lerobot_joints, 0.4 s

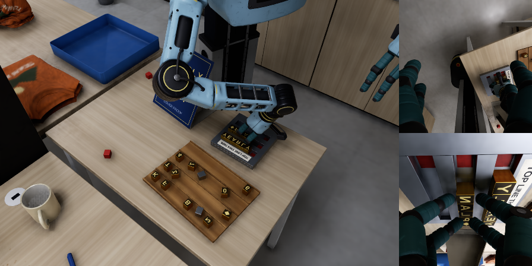R joints 44 40 -86 108 -113 94 -43, 261 -155 45, -39 -16 -91, 38 -92 0, 26, tips 19 -21 131, 19 21 131, -19 12 128, -19 -11 128. L joints 93 16 -78 77 -90 103 -29, 511 38 361, 0 0 -100, 0 -100 0, 112, tips 19 66 131, 19 -66 131, -19 -66 131, -19 66 131. Torso joints 746. Base. Camera 811 -626 836, -59 32 -75, 47 88 0
{"right_j1.pos": 44.1, "right_j2.pos": 39.8, "right_j3.pos": -85.6, "right_j4.pos": 107.5, "right_j5.pos": -113.2, "right_j6.pos": 94.0, "right_j7.pos": -42.9, "right_grip.pos": 23, "right_thumb_x.pos": 18.5, "right_thumb_y.pos": -21.5, "right_thumb_z.pos": 130.6, "right_index_x.pos": 18.6, "right_index_y.pos": 20.8, "right_index_z.pos": 130.5, "right_middle_x.pos": -18.6, "right_middle_y.pos": 11.9, "right_middle_z.pos": 128.2, "right_ring_x.pos": -18.6, "right_ring_y.pos": -10.8, "right_ring_z.pos": 128.2, "left_j1.pos": 92.8, "left_j2.pos": 15.8, "left_j3.pos": -77.8, "left_j4.pos": 76.8, "left_j5.pos": -90.4, "left_j6.pos": 103.3, "left_j7.pos": -28.8, "left_grip.pos": 100, "left_thumb_x.pos": 18.6, "left_thumb_y.pos": 66.1, "left_thumb_z.pos": 131.0, "left_index_x.pos": 18.6, "left_index_y.pos": -66.1, "left_index_z.pos": 131.0, "left_middle_x.pos": -18.6, "left_middle_y.pos": -66.1, "left_middle_z.pos": 131.0, "left_ring_x.pos": -18.6, "left_ring_y.pos": 66.2, "left_ring_z.pos": 131.0, "t1.pos": 745.6, "forward.pos": 0.0, "left.pos": 0.0, "turn_left.pos": 0.0}

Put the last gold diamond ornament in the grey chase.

{"right_j1.pos": 45.4, "right_j2.pos": 41.7, "right_j3.pos": -84.0, "right_j4.pos": 110.6, "right_j5.pos": -111.0, "right_j6.pos": 95.9, "right_j7.pos": -41.5, "right_grip.pos": 26, "right_thumb_x.pos": 18.5, "right_thumb_y.pos": -20.5, "right_thumb_z.pos": 130.6, "right_index_x.pos": 18.6, "right_index_y.pos": 25.5, "right_index_z.pos": 131.8, "right_middle_x.pos": -18.6, "right_middle_y.pos": 11.3, "right_middle_z.pos": 128.0, "right_ring_x.pos": -18.6, "right_ring_y.pos": -10.5, "right_ring_z.pos": 128.3, "left_j1.pos": 92.8, "left_j2.pos": 15.8, "left_j3.pos": -77.8, "left_j4.pos": 76.8, "left_j5.pos": -90.4, "left_j6.pos": 103.3, "left_j7.pos": -28.7, "left_grip.pos": 100, "left_thumb_x.pos": 18.6, "left_thumb_y.pos": 66.1, "left_thumb_z.pos": 131.0, "left_index_x.pos": 18.6, "left_index_y.pos": -66.1, "left_index_z.pos": 131.0, "left_middle_x.pos": -18.6, "left_middle_y.pos": -66.1, "left_middle_z.pos": 131.0, "left_ring_x.pos": -18.6, "left_ring_y.pos": 66.2, "left_ring_z.pos": 131.0, "t1.pos": 745.6, "forward.pos": 0.0, "left.pos": 0.1, "turn_left.pos": 0.0}
